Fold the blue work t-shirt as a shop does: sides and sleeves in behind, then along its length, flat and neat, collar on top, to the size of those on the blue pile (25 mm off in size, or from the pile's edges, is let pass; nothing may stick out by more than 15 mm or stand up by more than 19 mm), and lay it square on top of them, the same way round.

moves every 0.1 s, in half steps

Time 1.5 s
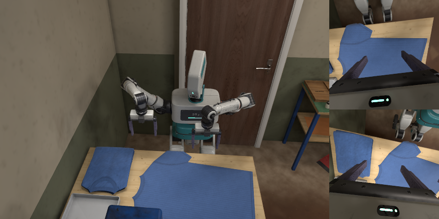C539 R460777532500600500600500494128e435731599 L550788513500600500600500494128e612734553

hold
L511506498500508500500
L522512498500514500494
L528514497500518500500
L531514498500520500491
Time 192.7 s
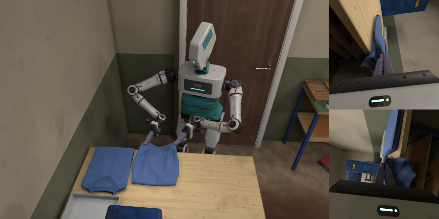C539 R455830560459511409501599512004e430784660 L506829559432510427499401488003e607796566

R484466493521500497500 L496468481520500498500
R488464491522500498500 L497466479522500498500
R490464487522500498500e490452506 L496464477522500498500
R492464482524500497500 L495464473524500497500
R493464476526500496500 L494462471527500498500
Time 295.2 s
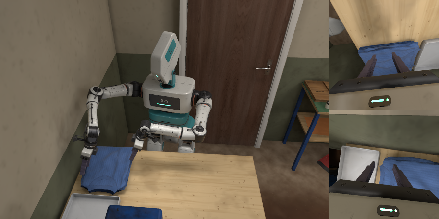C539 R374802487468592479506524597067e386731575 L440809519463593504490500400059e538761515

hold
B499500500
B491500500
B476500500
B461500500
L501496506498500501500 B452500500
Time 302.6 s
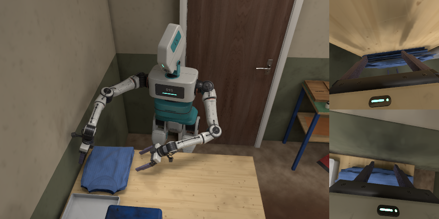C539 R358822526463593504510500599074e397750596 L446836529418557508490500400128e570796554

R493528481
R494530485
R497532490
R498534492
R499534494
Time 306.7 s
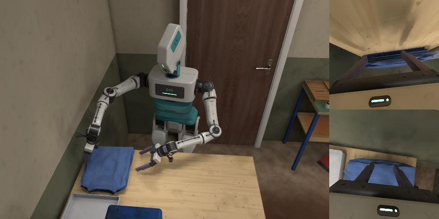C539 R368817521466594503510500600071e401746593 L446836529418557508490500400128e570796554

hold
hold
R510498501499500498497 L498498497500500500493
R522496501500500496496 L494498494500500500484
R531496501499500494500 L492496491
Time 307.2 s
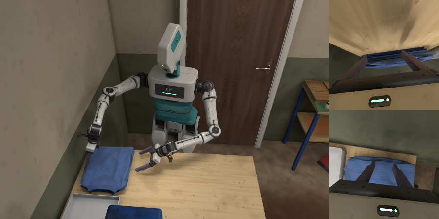C539 R372817521468595503510500600067e401746594 L445835528419557508490500400127e569796553

R534496499499500494500 L493496488500500500472
R537496499500500493500 L492496486
R541496499500500493496 L490496487500500500488
R545498501499500491500 L491496484
R547498500499500491500 L489494486500500500489
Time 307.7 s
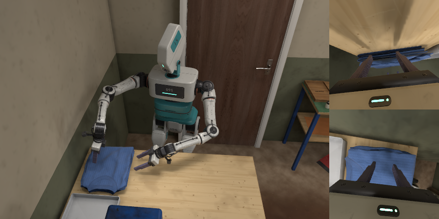C539 R383816521474597502510500600063e400744594 L443834524419557508490500400078e565795553

R548498499499500491500e503490501 L489494486
R551498500499500491497 L491496484500500500490
R551498500498500489500 L492496486
R551500500500500488500 L492496486500500500493
R551502500501500490500 L493498488
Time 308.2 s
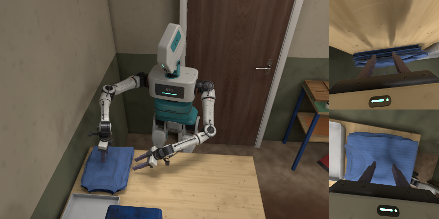C539 R397815521483599502510500600060e400743595 L440833520419557509490501401060e560794552

R553504499499500491500 L493498492
R551504500499500491500 L494498497
R549504501498500489496e502496499 L493498500
R549506501498500489500 L490498499e495492496
R548506499499500491500 L488498500
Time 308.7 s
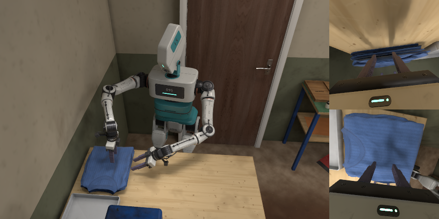C539 R411817521492600501510500600060e401743594 L438833519419557509490500401060e558793552

R546508499500500493500 L489498502
R541506499500500493500 L489498502
R539506500499500491500 L489498502
R535508500 L488498500
R531508501499500494500 L488498500
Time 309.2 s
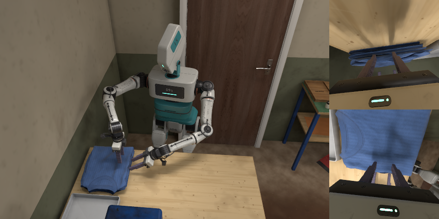C539 R422819521498600500510500600056e402744593 L435832520419557509490501401060e555792552

R525506499 L491498501
R513504499 L496500500
hold
hold
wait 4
R497500499
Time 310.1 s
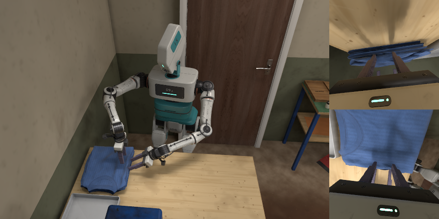C539 R424819521499600500510500600056e403745592 L434832520419557509490501401060e554792552

hold
hold
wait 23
R509502499
R515506498499500498503
R518510499e506498494
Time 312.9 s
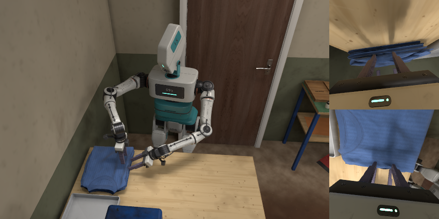C539 R426820521500600500510500600056e403746592 L434832520419557509490501401060e554792552

R516512500
R511514498
R504518500500500500503
R502520499 L498500501
R500522500
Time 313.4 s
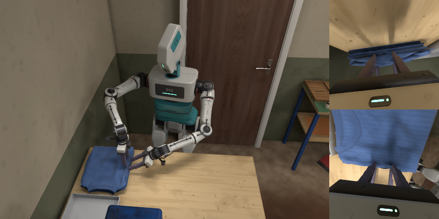C539 R428825520500600500510500600059e404747591 L434832520419557509490501401060e554792552

R500522500
R497522499
R497522499500500500497
R500518500
R501512502
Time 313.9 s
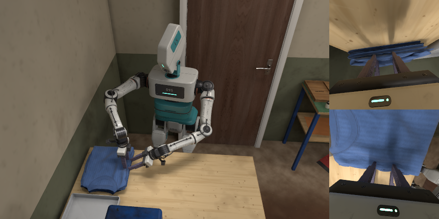C539 R428830520500600500510500600059e404750591 L434832520419557509490501401060e554792552

R501506502500500500496
R500502500502500499508
R500502500502500499503
hold
hold
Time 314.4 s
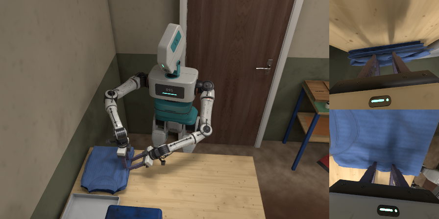C539 R428830520500600500510500600058e404750591 L434832520419557509490500401060e554792552

hold
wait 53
R500506500
hold
R502496499
R502486499
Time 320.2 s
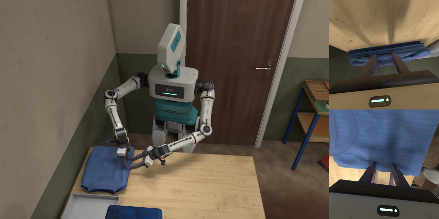C539 R428830520500600500510500600058e404750591 L434832520419557509490501401060e554792552

R500480500
R498478501
R492478502
R485482502
R478490502e494488506
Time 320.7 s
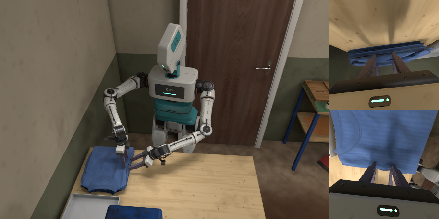C539 R426825521500600500510500600058e403748592 L434832520419557509490500401060e554792552

R470496501
R470504501
R476514503
R487520501
R496520500
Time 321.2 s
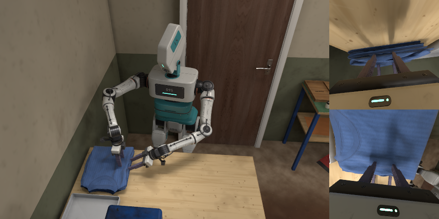C539 R420827521501600500510500600058e401748593 L434832520419557509490501401060e554792552

R500522500
R500524500
R500516500
hold
hold
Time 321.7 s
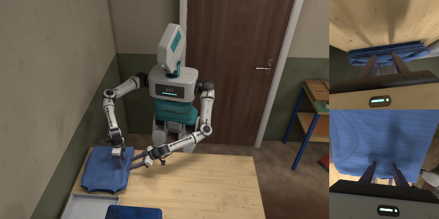C539 R420831521500600500510500600058e401750593 L434832520419557509490500401060e554792552

hold
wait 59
R500490500
R500480500
R500476500
R497478499
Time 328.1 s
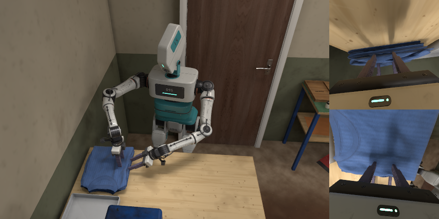C539 R420827521500600500510500600058e401749593 L434832520419557509490501401060e554792552

R488480500
R478484502
R470492504
R467502503
R473510502
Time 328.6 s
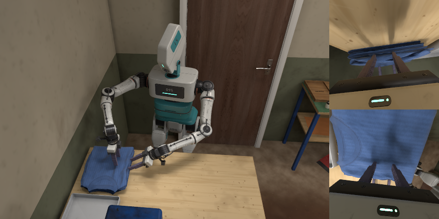C539 R413825522500600500510500600058e399748595 L434832520419557509490500401060e554792552

R480516502e496500505
R489520502
R496520500
R500524500
R500524500
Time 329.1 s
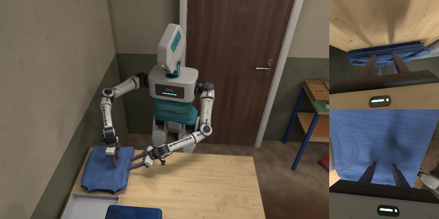C539 R411830522500600500510500600058e398750595 L434832520419557509490500401060e554792552

R500516500
hold
hold
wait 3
L506500499
L512502497
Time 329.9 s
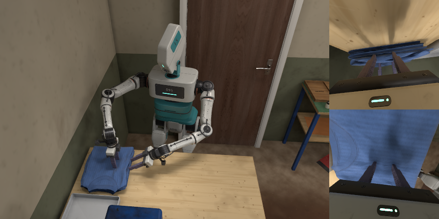C539 R411831522500600500510500600058e398751595 L435832520419557509490500401060e554792552

R500494500 L517502497
R500484500 L518500499
R500474500 L518500499
R500470500 L519502500500500500515
R502470499 L517504502
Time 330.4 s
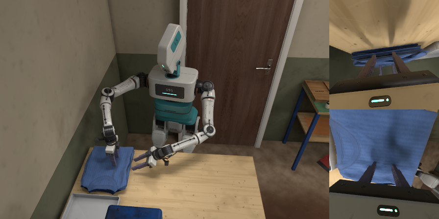C539 R411826522500600500510500600058e398749595 L440832520419557509490500401060e559793552

R503470498 L517506502500500500540
R508470498 L515508503500500500531
R513474499 L514510504500500500536
R516478500 L513510502
R515482498 L510510501
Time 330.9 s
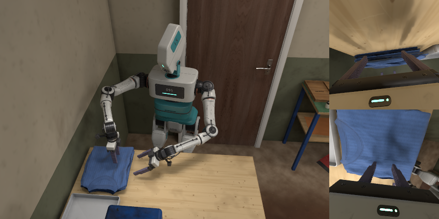C539 R414819522500600500510500600058e399746595 L444835520419557508490500400128e563794552

L505506501
L503502501
hold
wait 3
R502500499
hold
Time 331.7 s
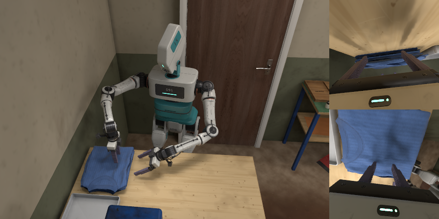C539 R415818522500600500510500600058e399745595 L444835520419557508490500401128e564795552

hold
hold
R511500487500500500494
R521500473500500500488
R527502468e539498472
R528502465498500501483
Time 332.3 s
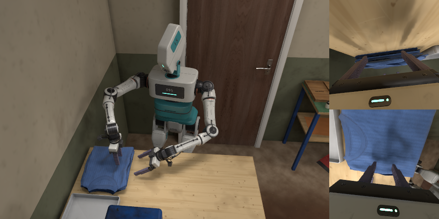C539 R419818517501600501510499600054e405746590 L444835520419557508490500401128e564795552

R528502465
R529506467500500500500
R527510470
R526512473
R522524478
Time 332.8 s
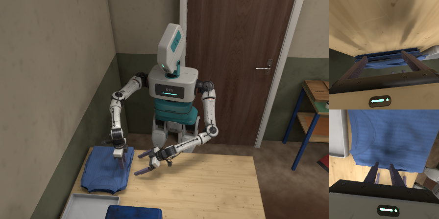C539 R426820508500600500510500600041e418749583 L444835520419557508490500401128e564795553

R518536483
R509542488
R503540494
R502536499
R500530500500500500497
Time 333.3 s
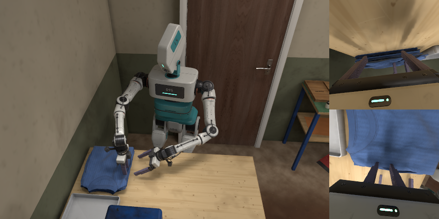C539 R429830506500600500510500600041e424756580 L444835520419557508490500401128e564795553

R498520501
hold
R498506501500500500496
hold
hold
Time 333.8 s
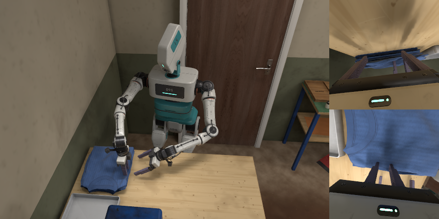C539 R429832506500600500510500600037e424757580 L444835520419557508490500401128e564795553

hold
hold
R498506501500500500503
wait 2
R498492501
R498474501
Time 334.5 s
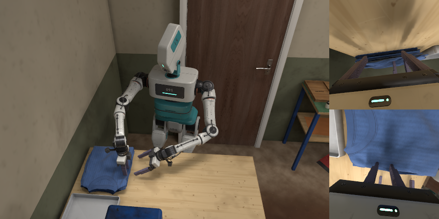C539 R429831506500600500510500600040e423756580 L444835520419557508490500401128e564795553

R498462501
R500460500
R501468506
R502478515e473474514
R503488533
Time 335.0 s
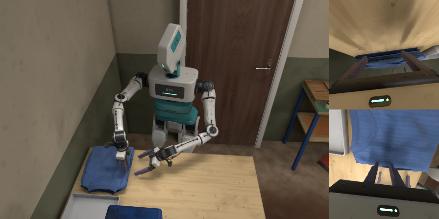C539 R429823507500600500510500600040e420751582 L444835520419557508490500401128e564795553

R504492551
R505494560
R506498561
R508502560e451482536
R506506561
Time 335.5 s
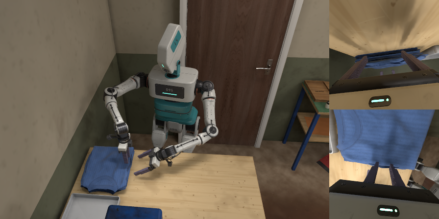C539 R430822523500600499510501599040e403745592 L444835520418557509490500401128e564795553

R504508551
R503512533
R503520517
R501532506
R500540500
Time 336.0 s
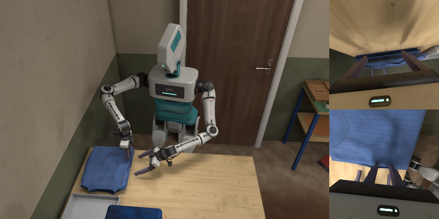C539 R431826531500600500510500600040e397746597 L444835520419557508490500401128e564795553

R500544500
R500532500
hold
hold
hold
R501498502
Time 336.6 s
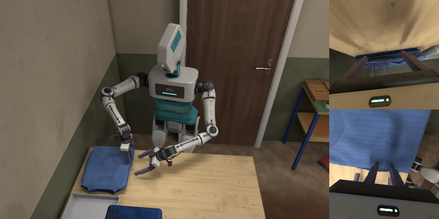C539 R431832530500600500510500599040e397749596 L444835520419557508490500401128e564795553

R501484502e501486502
R500472500e503480501
R500462500
R497460499
R494460501
